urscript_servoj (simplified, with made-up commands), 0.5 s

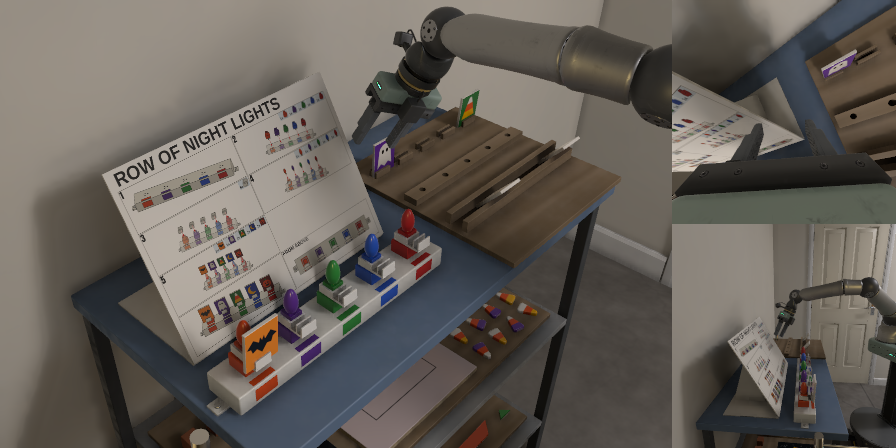R joints -21 59 -61 69 69 58 7, 776 -85 1024, 46 3 -89, -67 -64 -37, 60. Torso joints 538. Base. Camera 493 1015 1703, 24 -76 -61, -95 -30 0
servoj([-0.3707, 1.0263, -1.0655, 1.1988, 1.2118, 1.0140, 0.1282])
rq_move(116)
set_torso([0.538])
set_base([0.000, 0.000, 0.0000])

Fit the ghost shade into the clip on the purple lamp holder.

servoj([-0.2602, 1.1259, -1.0792, 1.1475, 1.1245, 0.8778, -0.2626])
rq_move(93)
